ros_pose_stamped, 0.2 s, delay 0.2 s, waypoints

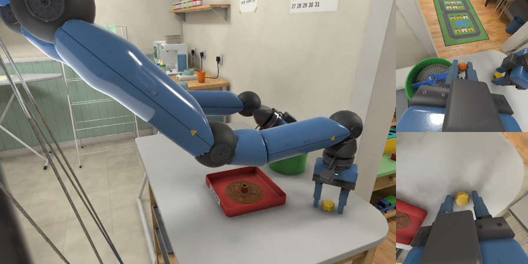R 605 -432 17, 0 0 -100, 43 -90 0, 48. L 688 -293 116, 62 -52 -59, -65 -76 0, 21. Base. Camera -9 -698 476, 54 75 -39, 81 -59 -2
right_pose: {position: {x: 0.6050, y: -0.4321, z: 0.0170}, orientation: {x: 0.976, y: 0.219, z: -0.002, w: 0.001}}
right_gripper: {position: 0.0478}
left_pose: {position: {x: 0.6880, y: -0.2927, z: 0.1160}, orientation: {x: 0.837, y: -0.307, z: 0.427, w: 0.155}}
left_gripper: {position: 0.0209}
base: {forward: 0.0000, left: 0.0000, turn_left: 0.000}

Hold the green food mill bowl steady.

right_pose: {position: {x: 0.6053, y: -0.4323, z: 0.0171}, orientation: {x: 0.976, y: 0.219, z: 0.000, w: -0.003}}
right_gripper: {position: 0.0000}
left_pose: {position: {x: 0.6877, y: -0.2928, z: 0.1152}, orientation: {x: 0.839, y: -0.301, z: 0.427, w: 0.152}}
left_gripper: {position: 0.0285}
base: {forward: 0.0000, left: -0.0003, turn_left: 0.000}
